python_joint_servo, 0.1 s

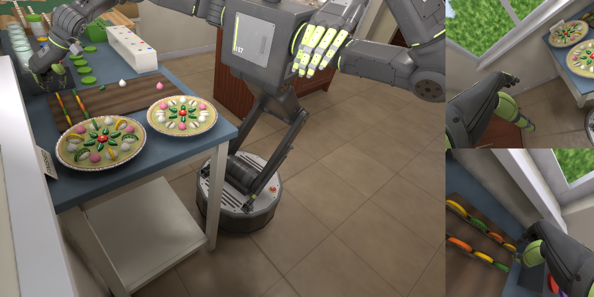R joints 109 41 -121 71 75 -56 45, 648 -354 915, -5 -20 -98, 98 -18 -1, 8, tips 15 30 124, 16 63 125, 6 44 74, -10 40 66, -22 39 60. L joints 113 77 -51 128 104 -112 53, 297 307 1145, 0 0 -100, -100 0 0, 96, tips 15 12 123, 21 -106 124, 4 -106 125, -13 -107 122, -28 -104 102. Torso joints 338. Base. Camera 809 503 1339, -57 -47 -68, -69 72 8
right.servo_j([1.900, 0.714, -2.113, 1.246, 1.314, -0.985, 0.785])
right.gripper.move(0.008)
right.move_thumb(0.015, 0.030, 0.124)
right.move_index(0.016, 0.063, 0.125)
right.move_middle(0.006, 0.044, 0.074)
right.move_ring(-0.010, 0.040, 0.066)
right.move_little(-0.022, 0.039, 0.060)
left.servo_j([1.972, 1.337, -0.887, 2.228, 1.809, -1.955, 0.919])
left.gripper.move(0.096)
left.move_thumb(0.015, 0.012, 0.123)
left.move_index(0.021, -0.106, 0.124)
left.move_middle(0.004, -0.106, 0.125)
left.move_ring(-0.013, -0.107, 0.122)
left.move_little(-0.028, -0.104, 0.102)
torso.move(0.338)
base.move(0.000, 0.000, 0.000)

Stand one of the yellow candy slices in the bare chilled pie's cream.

right.servo_j([1.898, 0.711, -2.116, 1.244, 1.305, -0.987, 0.794])
right.move_thumb(0.015, 0.031, 0.124)
right.move_index(0.016, 0.062, 0.125)
right.move_little(-0.021, 0.039, 0.060)
